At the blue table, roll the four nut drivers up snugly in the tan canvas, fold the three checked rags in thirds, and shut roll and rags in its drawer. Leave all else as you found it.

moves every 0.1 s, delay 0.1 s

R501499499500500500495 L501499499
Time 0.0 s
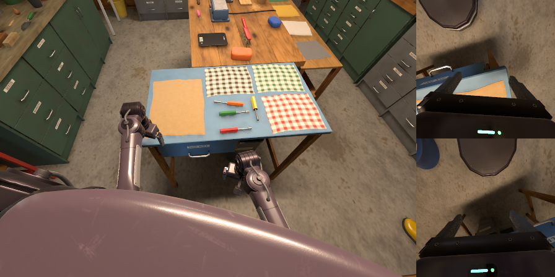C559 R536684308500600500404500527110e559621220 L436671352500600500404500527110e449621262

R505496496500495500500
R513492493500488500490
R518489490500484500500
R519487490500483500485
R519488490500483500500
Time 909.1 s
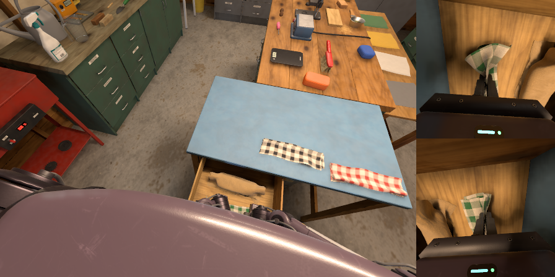C558 R552718274503599510473511404004e603606224 L516718284503599510528490596004e437620258

hold
R499500500500500500512 L499500500500500500512
hold
hold
R500499499
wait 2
R499500499499500501509 L499499498500500500508
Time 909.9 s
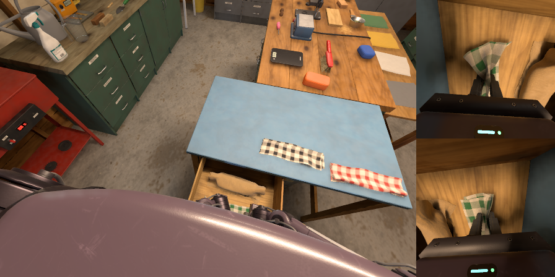C558 R552718274503599510473511404016e603606224 L516718284503600509528490596016e437620258

R498499497496500501500 L499499497497500501500
R498498496493500502506 L498499495494500502506
R498499494492499502500 L498498494493500502500
R498499493492499502503 L498498494493500502504
R497498493493500502500 L497498493493500502500
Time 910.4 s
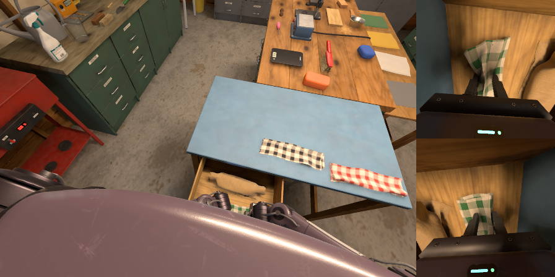C558 R551718271500600500473500404034e602608225 L515718282500600501528499596034e439621256

R498498493494500502500 L497498493493499502500
R497498493493500502500 L497498492493499502500
R497498492493500502500e495503508 L498498492493500502500
R497498492492500502500 L497498492493500502497
R497497492492500502497 L497498492493500502500
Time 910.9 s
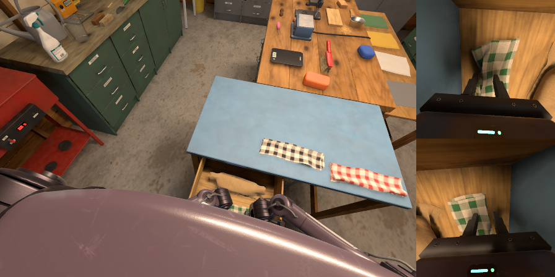C558 R551717268495599487474486405034e599609227 L514717278496599487527514595034e444621251

R498494495495500501500 L498495495495500501500
R500491499 L499490499
R500487502501500499500 L500487502501500500496
R501485504503500499500 L500486503503500499500
R501486505504500499500 L501486505504500499500
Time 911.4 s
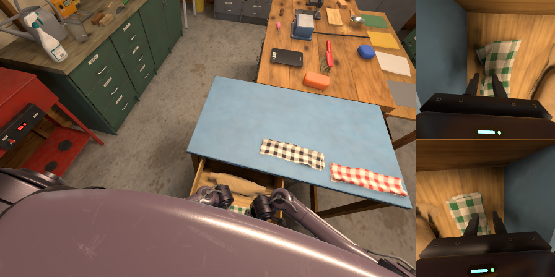C558 R550713267494598481474480406031e598610228 L514713277495598482527519595029e445621248

R501486507505500498500 L501486507505500499500
R502488510506500498500 L503487511506500498500
R503490513508500498500 L503490513508500498500
R503491514509500498500 L504491514509500498500
R503491515509500498500 L503491515509500497500
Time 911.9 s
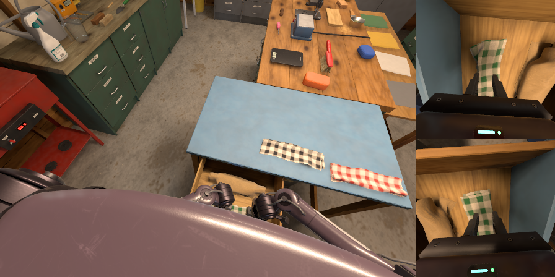C558 R552706273498600494473493404031e603607226 L515706283498600495527506596029e440621250

R504491515508500497500 L503491515508500497500
R504491514508500497500 L503492514508500498500
R502494509 L502495508
R500498503502500500500
L500499499
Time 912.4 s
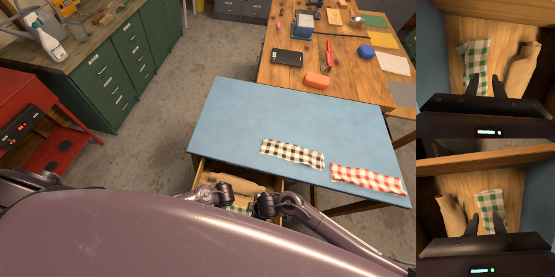C558 R554702279502600506473506404031e607604225 L517702290501600507527493596029e435620258

hold
R500497500500500500497 L500497500501500499497
R503485504502500499500 L502486505502500499500
R507473510504500498500 L504473511504500499500
R509467512504500498500 L505467513504500499500
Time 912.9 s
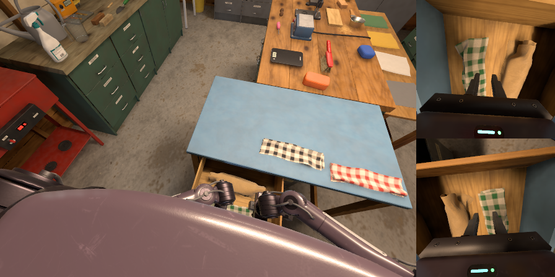C558 R555698281502600509473509404031e608603224 L518698291502600509527491596026e435620258

R508467512504501499495 L506467513504501499496
R508468513504501499500 L507467514505501498500
R509469514504500498497 L507468515505500498497
R510470517505500498500 L507470518504500499500
R511472521504500498500 L508472522504500499500
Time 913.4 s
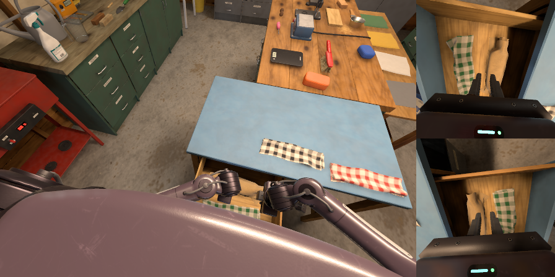C558 R560681288505599516473517405020e612599224 L522681299505598517527482595019e433619262

R514475527502500499500 L511474528
R515477533501500500496 L512477534501500499497
R516482537e501495530 L514482538
R515486536e505487534 L513487537
R510492522e505489522 L507492522
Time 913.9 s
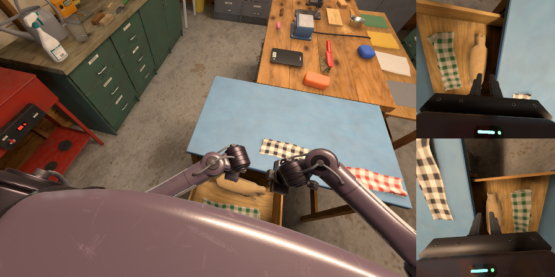C558 R569667306506598520473521406016e612597233 L529667318507598520527479594016e444621264

L501496506
R499498499 L499498499
R503496512e501493514 L503496512500500500497
R511494531e500490526 L509494531
R515495541498500500500e496489533 L513495541498500501500
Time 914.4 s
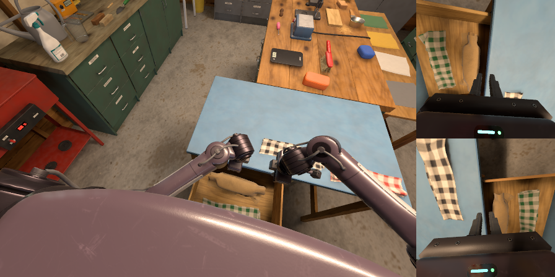C558 R573665315506598520473521406016e615593242 L532665327506598520527479594016e451620268

R514498540496500501500e494486537 L513498541496500501500
R512500538495500501500e491484538 L511500539495500501500
R510502535494500501500e484489538 L509502535495500501500
R508503535494500502500 L508503534495500501500e528478535
R508503534495500502500 L508504534495500501500e527474538
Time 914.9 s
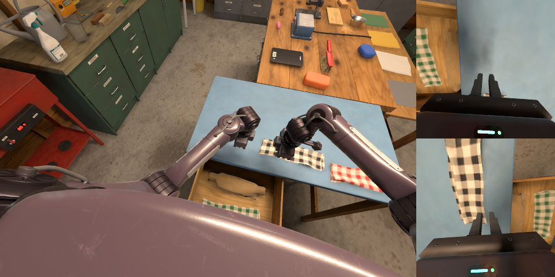C559 R580666336503599511473511404016e609586260 L539666347504599511528488595013e468614278

R506502523497500501500 L506502523497500501500
L501500508
hold
hold
hold
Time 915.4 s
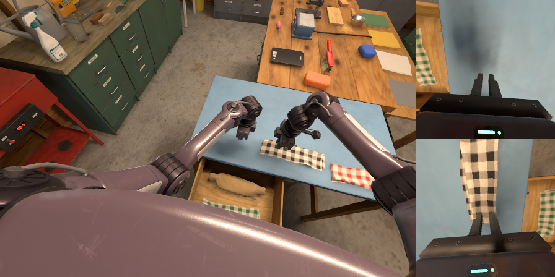C559 R582667343502600507473507404016e603584269 L541666355502600507528493596013e476607288

hold
R498500501
R498500501 L498500501
hold
hold
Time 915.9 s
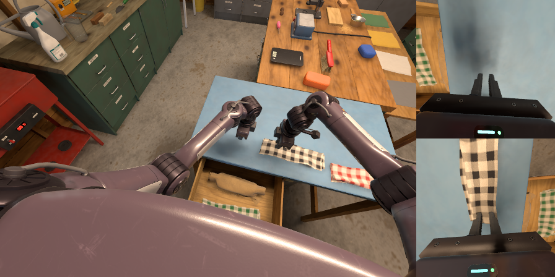C559 R582667344502600507473507404016e603584269 L541667356502600507528492596013e476607288

hold
hold
Le501494509
Le501492513
Le501491513
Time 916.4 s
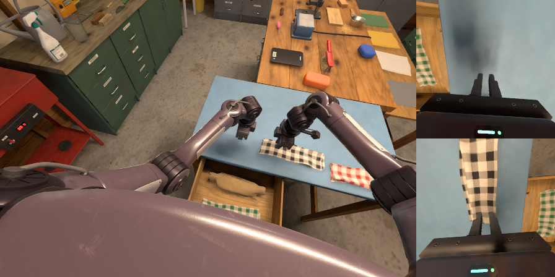C559 R582667344502600507473507404016e603584270 L541666356502600508528492596013e475607290

Le501491513
hold
Le502494507
hold
hold
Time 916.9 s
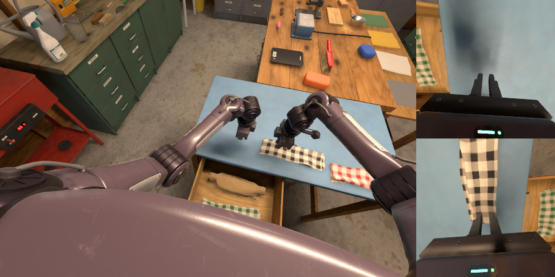C559 R582667344502600507473507404016e603584269 L541666356502600507528492596013e475604294

hold
hold
B500497500
B501488500
B502476500
R503500498500500500500 B503465500
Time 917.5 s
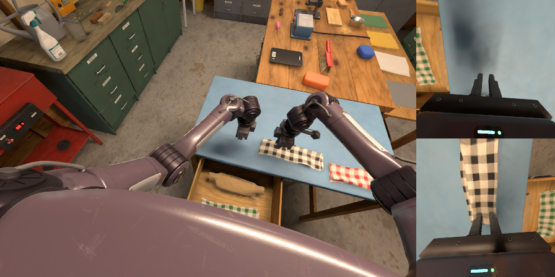C559 R583667344502600507473507404016e604584269 L542666356503600507528492596013e476604294

B504456500
R504500498 B505451500
B505450500
B504452500
B504457500
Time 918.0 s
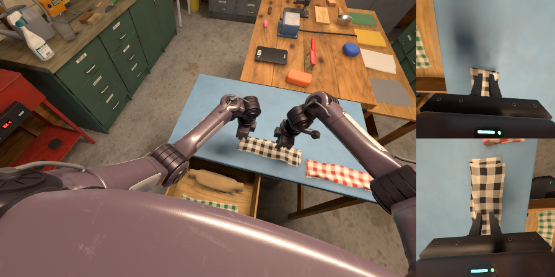C559 R582667344502600507473507404016e599584270 L541667356502600507528492596013e471604295

B503465500
B502476500
B501488500
hold
hold
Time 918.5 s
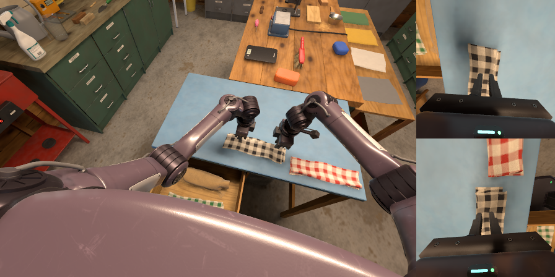C559 R581667344502600507473507404016e600584270 L540667356502600507528492596013e473604294

hold
hold
hold
hold
hold
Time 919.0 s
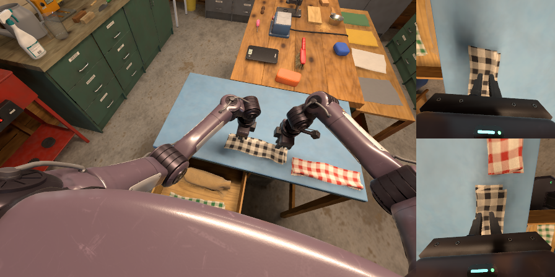C559 R582667344502600507473507404016e602584270 L541667356502600507528492596013e475604294

hold
hold
R498505499499500500500 L498506501499500500500
R498512499497500501500 L500512503497500501500
R498514500496500501500 L501514504496500501500
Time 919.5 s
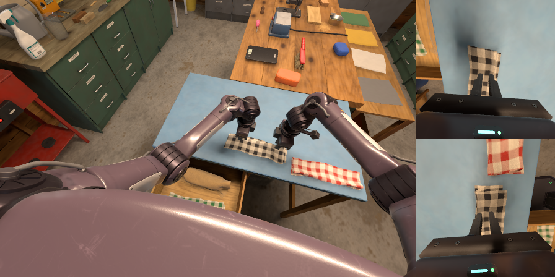C559 R582669344502600505472506404016e602584270 L541669356502600506528494596013e476603295

R498513501497500500500 L501514504496499501500
R498512499498500500500 L499513503
R497511498498500501500 L499511502498500500500
R498509498 L498510500
R499508499 L498508499
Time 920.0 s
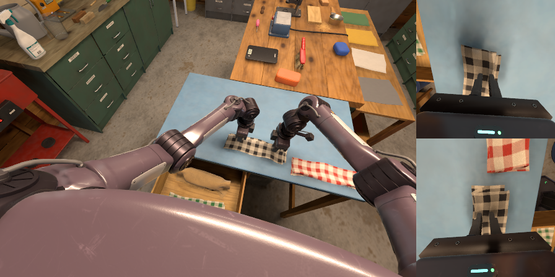C559 R581677344500600500473500404016e596585274 L542677359500600500527500596013e480596300

R499508498 L498508498
R498507498 L499506498
R499504499 L498503498
R499501499500500500497
R499499499500500500496
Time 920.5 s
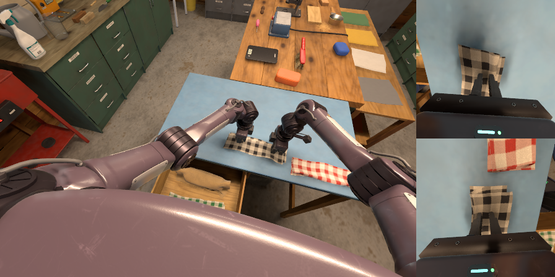C559 R581681344500600500472500404016e594586275 L542681359500600500528500596013e482594301

R499498498500500499508
hold
hold
hold
hold
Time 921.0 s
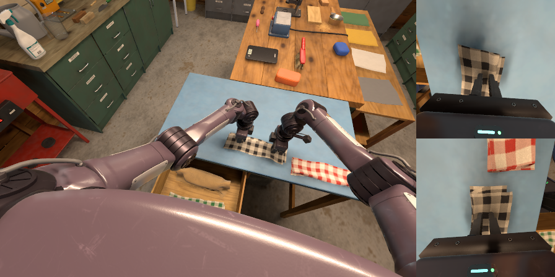C559 R581680344501600500473500404014e594586275 L542681359500600500527500596013e482594301

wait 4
R499498498 L498498496
R499498497 L498497495
hold
R498498498
hold
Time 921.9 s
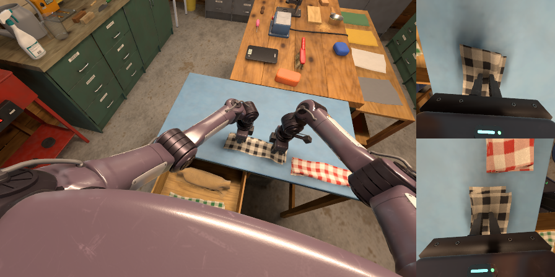C559 R582680344501600500472500404014e594586275 L542680358500600500527500596013e481595301

hold
R499499499
R499500499 L498499498
L498500498
R498501498 L498501498
hold
R499501498 L498500499
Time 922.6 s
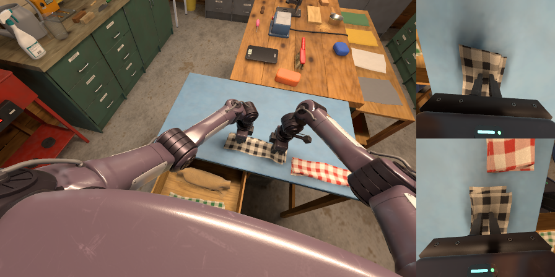C559 R582681344501600500472500404014e594586275 L542681358500600500527500596013e481595301

R498500497 L497501496
R497500493 L496501491
R497500489 L495501488
R496500488 L494501486
R496500488 L494502486
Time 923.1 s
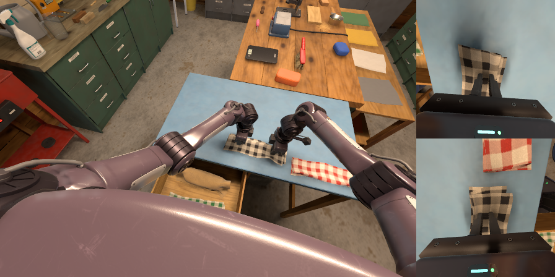C559 R581681342501600500473500404014e596587273 L542681356500600500528500596013e480598299

R496500488 L494501486
R497501488 L494501487
R496501489 L494502487
R497501489 L495502486
R497501488 L495502486
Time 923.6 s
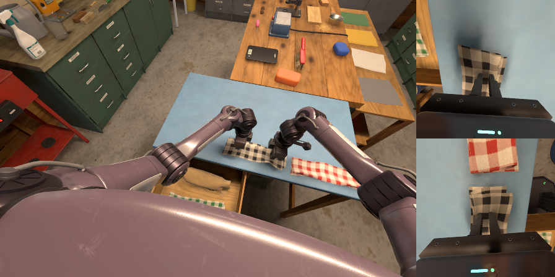C559 R579681337501600500473500404014e599589268 L540681350500600500528500596013e475604294

R496501488 L494502487
R496501488 L494501487
R496501488 L494501487
R496500488 L495502487
R497500488 L495502487
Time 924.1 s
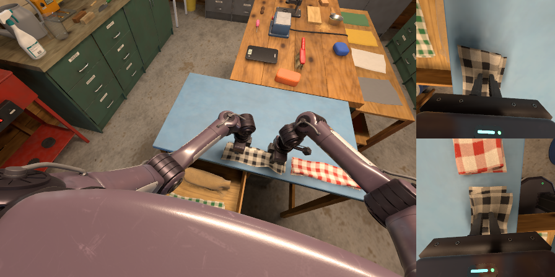C559 R578681331501600500473500404014e602590264 L538681344500600500528500596013e472608289

R497501489 L494501486
R496501489 L494501486
R496500488 L495502487
R496500488 L495502487
R496501489 L495501487
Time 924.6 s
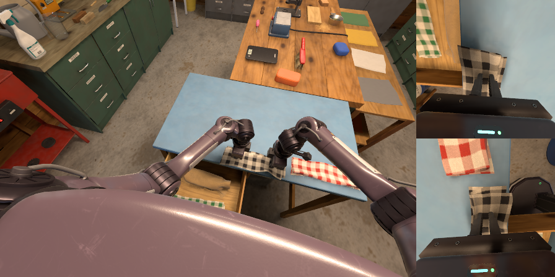C559 R576681326501600500473500404014e605591260 L536681338501600500527500596013e469612284

R497501489 L495501487
R497500488 L494502487
R497500490 L495502489
R498501495500500500500
hold
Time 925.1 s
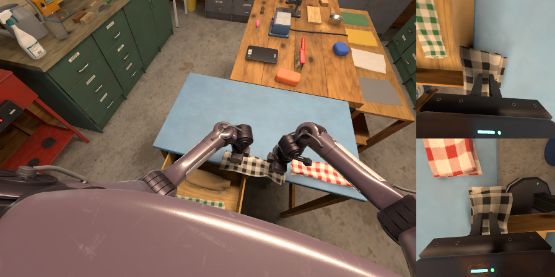C559 R575681321501600500472500404014e607592257 L535681332501600500527500596013e467615279

R499500499
hold
hold
R499493499501500500500 L497494499501500500500
R499486498502500500500 L497487498503500500500
R498482497504500499500 L498483496504500499500
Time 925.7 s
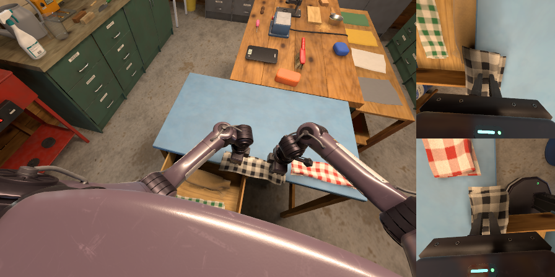C559 R575679320500600501472501404014e607592256 L534679331500600501527499596013e467615278

R498483495505500499506 L497484494505500499506
R497487492509500498500 L496487493509500498500
R496491491513500496511 L496491491513500496511
R495494487515500495500 L496493489515500496500
R495495486516500496516 L495495486515500496516
